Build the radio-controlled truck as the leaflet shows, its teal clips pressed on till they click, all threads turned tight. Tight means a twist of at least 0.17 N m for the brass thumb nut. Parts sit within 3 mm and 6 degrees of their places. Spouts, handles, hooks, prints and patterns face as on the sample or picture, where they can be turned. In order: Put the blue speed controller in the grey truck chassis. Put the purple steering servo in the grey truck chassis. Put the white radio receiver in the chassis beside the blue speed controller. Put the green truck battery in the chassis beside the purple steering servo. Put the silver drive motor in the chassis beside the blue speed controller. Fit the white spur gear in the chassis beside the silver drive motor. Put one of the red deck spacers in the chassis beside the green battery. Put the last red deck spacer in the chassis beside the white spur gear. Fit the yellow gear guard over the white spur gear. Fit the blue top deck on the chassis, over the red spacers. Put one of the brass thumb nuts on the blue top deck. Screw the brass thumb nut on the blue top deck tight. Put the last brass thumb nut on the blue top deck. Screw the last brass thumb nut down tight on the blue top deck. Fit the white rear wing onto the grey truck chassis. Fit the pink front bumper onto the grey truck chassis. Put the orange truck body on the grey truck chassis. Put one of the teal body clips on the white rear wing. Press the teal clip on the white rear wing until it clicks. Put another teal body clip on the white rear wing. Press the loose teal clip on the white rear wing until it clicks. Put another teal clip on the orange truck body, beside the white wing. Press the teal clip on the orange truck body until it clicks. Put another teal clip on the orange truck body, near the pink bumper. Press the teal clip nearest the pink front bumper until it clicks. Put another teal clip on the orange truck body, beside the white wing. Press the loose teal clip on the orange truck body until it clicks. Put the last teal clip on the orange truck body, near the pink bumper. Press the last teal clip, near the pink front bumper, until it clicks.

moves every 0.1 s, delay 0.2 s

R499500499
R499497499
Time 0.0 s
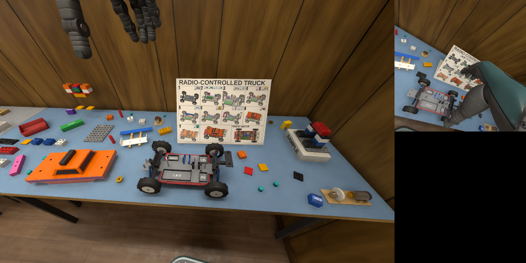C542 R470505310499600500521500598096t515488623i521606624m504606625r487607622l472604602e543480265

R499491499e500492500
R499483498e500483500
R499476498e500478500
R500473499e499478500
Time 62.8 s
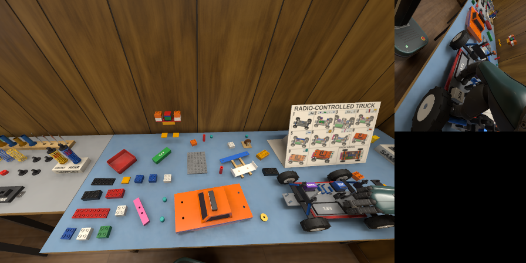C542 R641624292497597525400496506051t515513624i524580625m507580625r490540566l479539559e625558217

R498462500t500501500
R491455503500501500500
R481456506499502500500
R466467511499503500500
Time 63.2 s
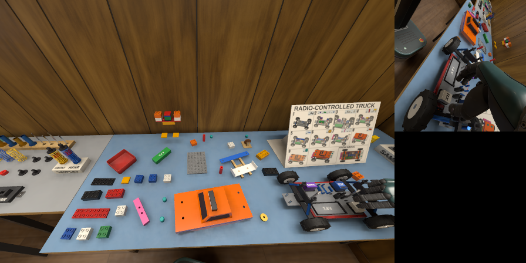C542 R641611293497597525400496506051t515514624i524580625m507580625r490540566l479539559e625557215

R453480515498504500500
R446491518498505500500
R445496518498505500500
R445500518499505500500
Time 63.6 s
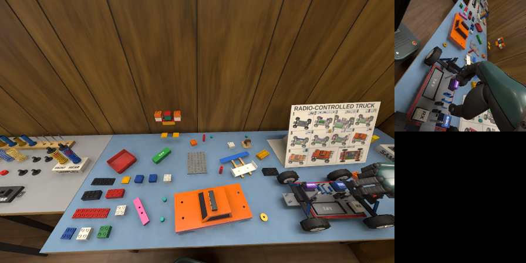C542 R626599298499597523401496511051t515514624i524580625m507580625r490540566l479539559e624555212

R445502518499505500500
R445503518498505500500
R445504518498505501500
R446505518499505501500
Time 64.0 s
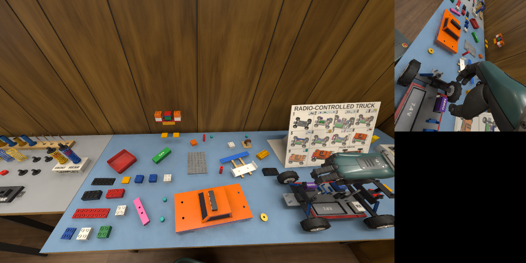C542 R604600306501598520402497518051t515514624i524580625m507580625r490540566l479539559e625555214

R446506518499505501500
R446506518498505500500
R446506518498505500500
R446506518499505500500e499496534
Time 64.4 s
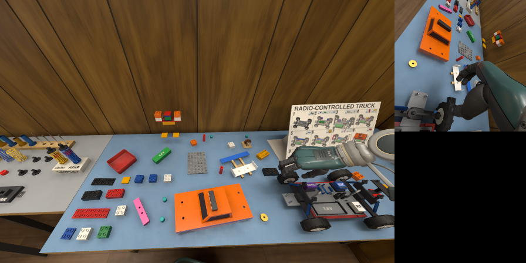C542 R582602313501598517403497525051t515514624i524580625m507580625r490540566l479539559e625558222

R446506518499505501500e496492538
R447505518499505501500e494495540
R447507517498505501500e490502544
R447507518498505500500e488503545
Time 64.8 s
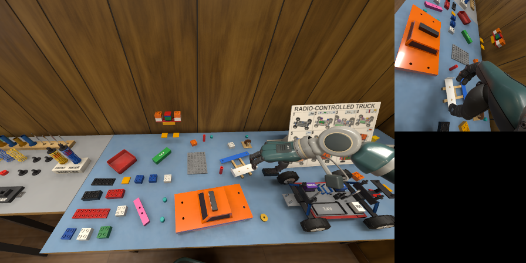C542 R560605321502599514405498532051t515514624i524580625m507580625r490540566l479539559e625559238

R446506518498505500500e485503546
R446506518499505501500e480501547
R447506518499505501500e477501546
R447506518499505501500
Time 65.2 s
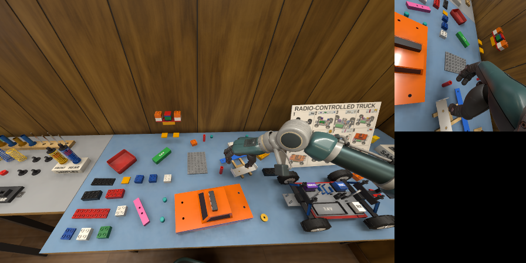C542 R538608329503599511408499539051t515514624i524580625m507580625r490540566l479539559e619559257

R446506518498505500500
R446506518498505501500
R447507518499505501500
R447507518499505501500
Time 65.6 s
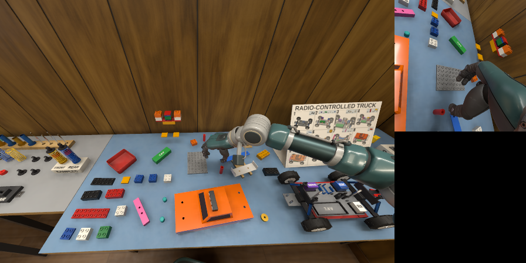C542 R516610337503600508411499545051t515514624i524580625m507580625r490540566l479539559e608559277

R447506519499505500500e457503535
R447506519499505501500e454503532
R447507518499505501500e453505528
R447507518498505501500e451506525
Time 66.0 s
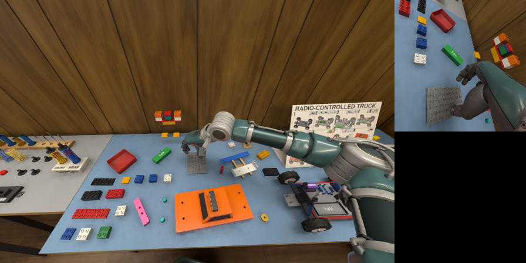C542 R494614344503600505414500552051t515514624i524580625m507580625r490540566l479539559e591562293

R447507518498505501500e449505522
R447508519499505501500e448505518
R448512518500505501500
R455518515500505501500
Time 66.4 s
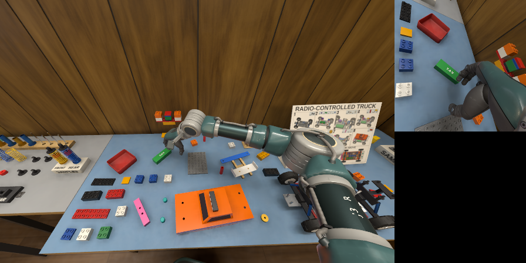C542 R472617352502600501418501557051t515514624i524580625m507580625r490540566l479539559e570563304

R465524511499504501500
R481524507
R492520503
R499511501
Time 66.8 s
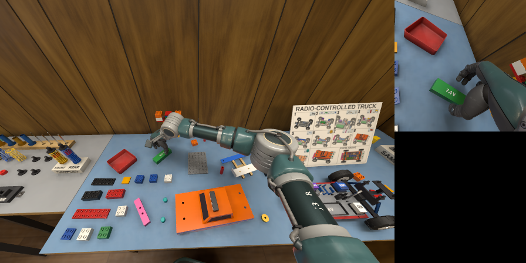C542 R455625358501600500422501562051t515514624i524580625m507580625r490540566l479539559e551568308

hold
hold
R500500499
hold
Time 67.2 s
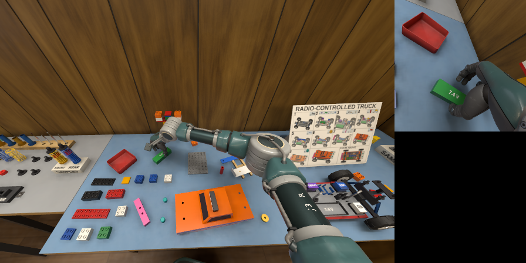C542 R454629359501600500422500562051t515514624i524580625m507580625r490540566l479539559e547571308

hold
R500500499
R501501499
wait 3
R499505498
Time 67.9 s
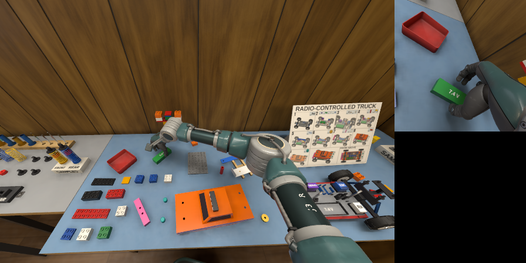C542 R455629359501600500422500562051t515514624i524580625m507580625r490540566l479539559e548572307

R499510498
R500513499e499516496
R500511500e498517496
R500508499500501500500
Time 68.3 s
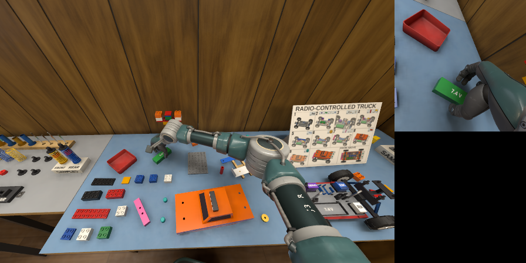C542 R455632358500600500422500562051t515514624i524580625m507580625r490540566l479539559e548573307

hold
hold
hold
Rt500503500i499497500m500497500
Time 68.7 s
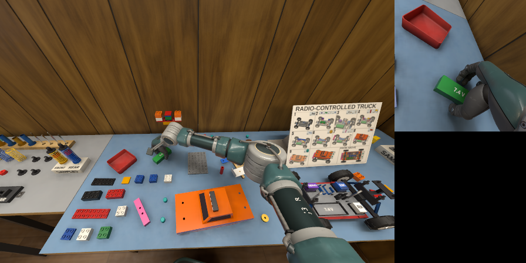C542 R455635358501600500422500563051t515514624i524580625m507580625r490540566l479539559e547577306

Rt500505500i499495500m500495500
Rt500505500
Rt500504500i500496500m500495500
Rt500504500i500496500m500495500
Rt500504500i500496500m500495500
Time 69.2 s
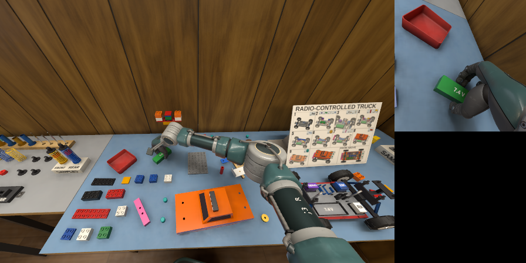C542 R455635358501600500422500563042t515518624i523575625m507575625r490540566l479539559e547577306

Rt500504500i500496500m500495500
Rt500504500i500496500m500498500
Rt500504500i500496500m500501500
Rt500499500i500496500
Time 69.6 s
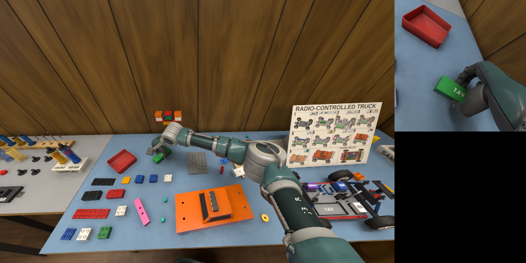C542 R455635358501600500422500563033t515522624i523570625m507570625r490540566l479539559e547577306

Rt500504499i500499500m500497499
Rt501511497i500496499m500493498r500500498l500500498
Rt501518495i499494498m499491497r500500497
Rt501518496i499493498l501500497
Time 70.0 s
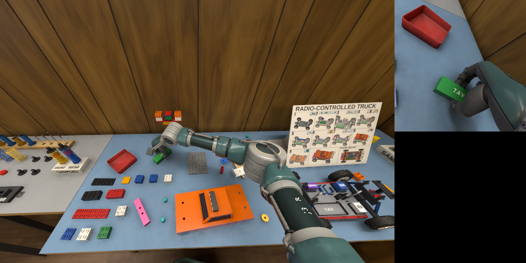C542 R455635358501600500422500563032t515523624i524569625m507569625r490540566l479539559e547577306

R500498499i499492498m499491498r500500497
R500492499r500500497l501501498
R500484499l501501498
R499480499r500500497l500500498
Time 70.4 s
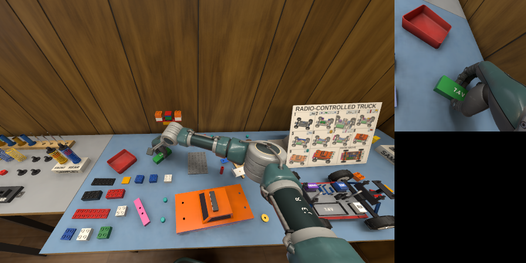C542 R455634358501600500422500563029t515525624i523569625m506569625r490540562l479539556e547577306

R499481499l500500498
R500488499
R500495499r500501498l500501498
hold
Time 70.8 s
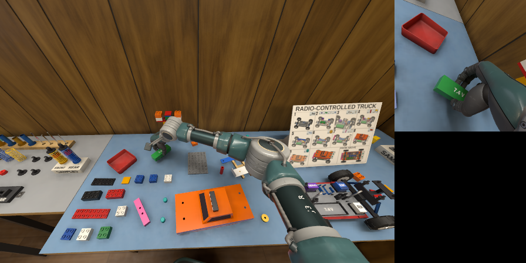C542 R455627358500600500422500563029t515525624i524569625m506568626r490540559l479540553e548574307

hold
R504494497500504500500m500491497r500501499l500501499
R509488495500508500500
R514481494501513501500
R516477493501516500500r499501499
